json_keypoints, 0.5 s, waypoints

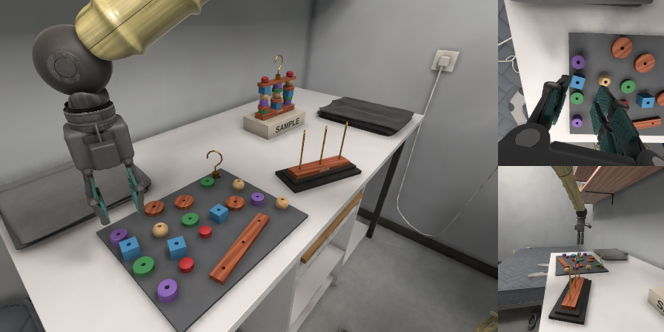R 828 204 906, -2 0 -100, -46 -89 1, 44. Camera 457 412 1204, 41 -75 -52, -87 -49 1
{"arm": {"points": [831.0, 204.0, 1026.5, 843.2, 232.4, 906.1, 813.4, 175.5, 906.8]}}

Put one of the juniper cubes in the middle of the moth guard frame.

{"arm": {"points": [835.2, 209.7, 1009.5, 848.7, 238.6, 889.4, 818.6, 181.8, 889.6]}}
